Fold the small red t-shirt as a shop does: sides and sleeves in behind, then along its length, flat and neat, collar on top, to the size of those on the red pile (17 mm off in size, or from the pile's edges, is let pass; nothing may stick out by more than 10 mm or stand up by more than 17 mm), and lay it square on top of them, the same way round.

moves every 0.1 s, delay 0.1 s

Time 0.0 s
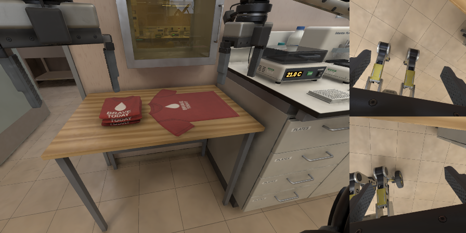C533 R541530346500600500587500550110e593500303 L457525308500600500587500550110e419484248 E470533

hold
E510508
E536528
E568552
E593572
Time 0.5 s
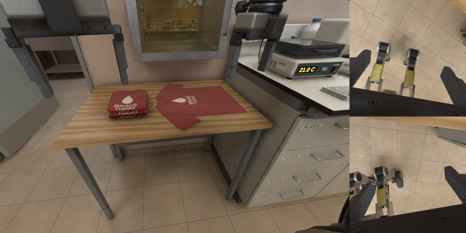C536 R550529343500600500590500543110e599499296 L464524312500600500590500543110e420482255 E474536

E600577
E584565
E553541
hold
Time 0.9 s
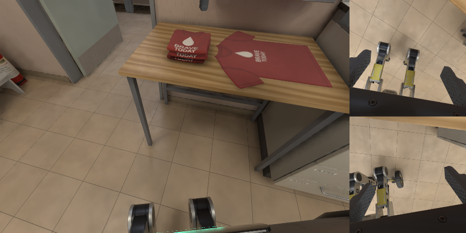C555 R593522316500600500600500503110e618492253 L501517323500600500600500502110e438476289 E498555

hold
hold
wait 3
R500499500 L500499500
R500495500e500495500 L500495500e500495500
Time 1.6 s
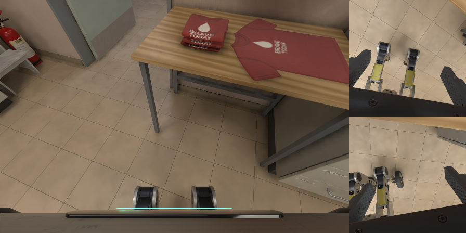C556 R596522314500600500600500499110e619492250 L504517323500600500600500499110e440475291 E500556

R500488500e500488500 L500488500e500488500
R500481500e500481500 L500481500e500481500
R500475500e499477500 L500475500e501478499
R500474500e499477501 L500474500e501478499
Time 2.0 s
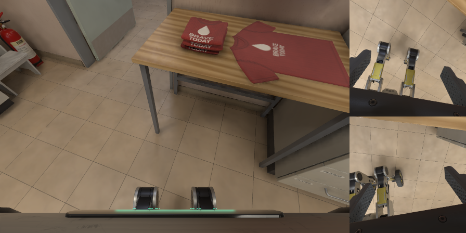C556 R596521314500600500600500499110e618490250 L504516323500600500600500499110e441474291 E500556

R500478500e500479500 L500478500e500479500
R500480500e500479500 L500480500e500479500
R500480500e500479500 L500480500e500480500
R500479500e500480500 L500479500e500480500
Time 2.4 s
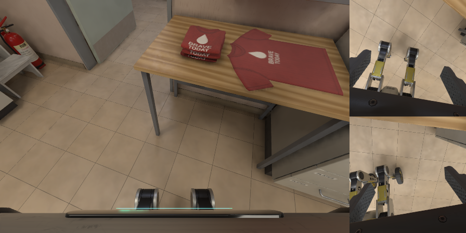C556 R596520314500600500600500499110e618490250 L504515323500600500600500499110e441474291 E500556

R500480500e500480500 L500480500e500480500
R500484500e501482499 L500483500e499481501
R500490500e502485499 L500489500e498484501
R500496500
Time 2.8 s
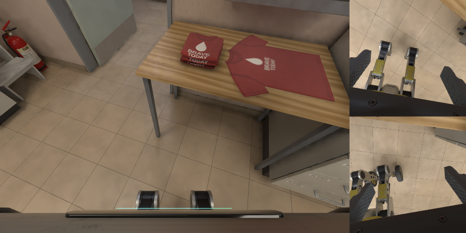C556 R596521314500600500600500499110e619491250 L504516323500600500600500499110e440474291 E500556

hold
hold
hold
hold
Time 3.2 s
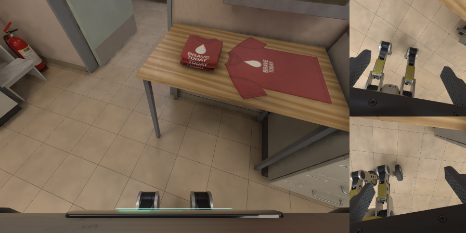C556 R596522314500600500600500499110e619492250 L504517323500600500600500499110e440475291 E500556

R497502501500504500497 L497503500500504500497
R494505502500508500494e501503504 L494506501500508500494
R491506503500510500500e501505506 L491507501500510500500
R491507503500511500496e501506507 L490508501500511500496
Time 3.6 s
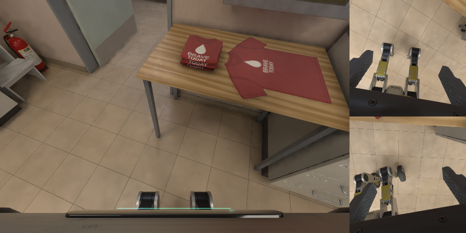C556 R593523314500600500599500490104e619493251 L501519323500600500599500489104e437476292 E500556

R490508503500512500500e500505508 L489509501500512500500
R489509504500513500495e500505508 L488510502500513500495
R488509504500515500500 L487511502500515500500
R487509505500516500495 L486511501500516500495
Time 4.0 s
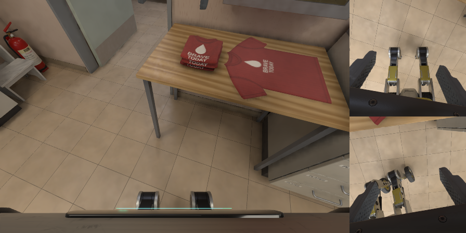C556 R589527316500600500595500470095e619495254 L496523324500600500595500470095e432479294 E500556

R486510505500516500500 L485511501500516500500
R486511505500516500495 L485512502500516500495
R486511505500517501500 L485513502500517500500
R486511505500518501495 L484513501500518500495e485508501
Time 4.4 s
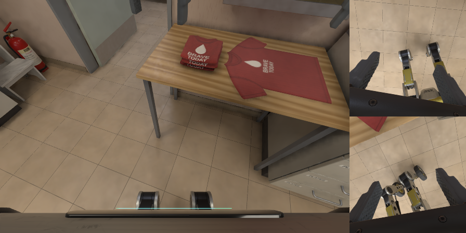C556 R582532318500600500585500447085e617493257 L490529325500600500585500447085e424484295 E500556

R485511505500518500500 L484513502500518500500e485508500
R485511505500518500494 L484513502500518500494e485509501
R485511505500518500500 L484513502500518501500
R485511505500518500495e496501510 L484513501500518501495
